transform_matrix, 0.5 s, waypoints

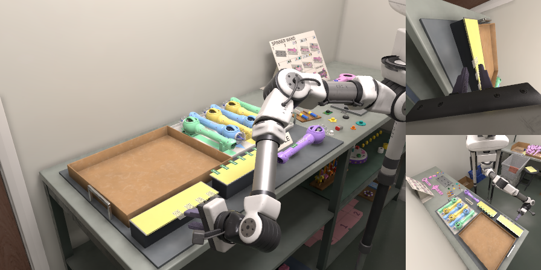R 815 252 81, 63 -66 -42, 29 -30 91, 24. Base. Camera 780 923 663, 1 -89 -46, -100 -1 0
matrix: 0.720 0.293 0.629 0.815 0.694 -0.296 -0.656 0.252 -0.007 0.909 -0.417 0.081; gripper: 0.024
base: 0.000 0.000 0.000

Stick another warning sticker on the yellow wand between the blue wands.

matrix: 0.710 0.153 0.687 0.825 0.704 -0.156 -0.693 0.240 0.001 0.976 -0.219 0.072
